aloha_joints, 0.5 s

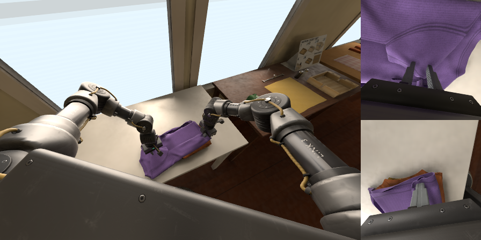R joints 77 -5 -126 59 -53 5 26, 542 -47 62, 0 0 -100, -71 -70 0, 0. L joints 68 33 -124 104 -48 -28 -159, 364 251 19, 0 0 -100, -70 72 0, 30. Torso joints 882. Base. Head 14 54. Camera 121 18 788, 56 14 -81, 25 -97 0
[1.191, 0.568, -2.173, 1.821, -0.834, -0.490, -2.780, 0.27, 1.338, -0.079, -2.200, 1.036, -0.925, 0.085, 0.446, 0.00, 0.882, 0.000, 0.000, 0.000, 0.249, 0.950]

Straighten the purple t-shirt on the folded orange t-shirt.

[1.191, 0.568, -2.173, 1.821, -0.834, -0.491, -2.781, 0.27, 1.334, -0.090, -2.205, 1.010, -0.925, 0.099, 0.436, 0.25, 0.882, 0.000, 0.000, 0.000, 0.250, 0.950]
